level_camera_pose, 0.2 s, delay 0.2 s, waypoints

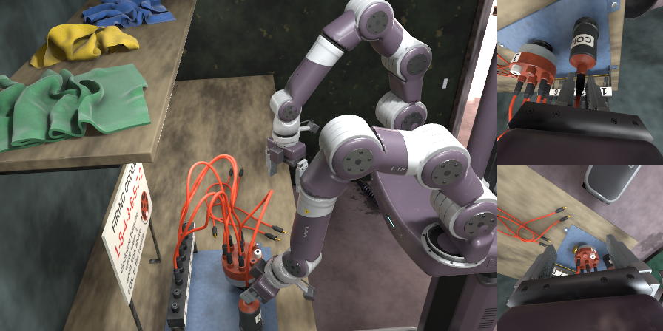R 60 726 937, 0 100 0, 68 0 -73, 94. L -48 857 666, -52 81 27, -47 -1 -88, 24. Base. Camera 1831, -3 58 81, 100 6 0
R515682484500600500568500427094 L488714416448581527453499412024 B500500500

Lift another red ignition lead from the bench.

L491709414449582526453499412024
